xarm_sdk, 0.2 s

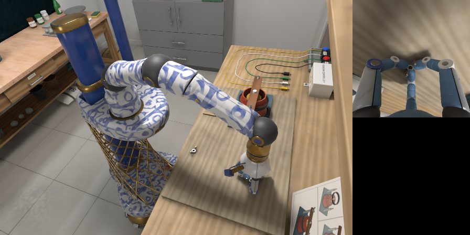R 669 43 863, 0 1 -100, -56 83 1, 12, tips 0 -16 132, 11 7 132, -11 7 132. Base. Camera 814 -357 1572, -54 46 -70, 73 68 -12
arm.set_servo_cartesian([669.1, 43.3, 863.2, 179.4, 0.1, -146.1])
arm.set_gripper_position(70)
arm.move_thumb(0.0, -15.6, 132.0)
arm.move_index(11.1, 6.7, 131.8)
arm.move_middle(-11.2, 6.7, 131.6)
base.move(0.0, 0.0, 0.0)

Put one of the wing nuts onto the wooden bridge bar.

arm.set_servo_cartesian([668.3, 43.7, 873.9, 179.4, 0.1, -146.1])
arm.set_gripper_position(0)
arm.move_thumb(0.0, -11.5, 129.8)
arm.move_index(5.2, 1.9, 127.7)
arm.move_middle(-6.2, 3.3, 127.8)
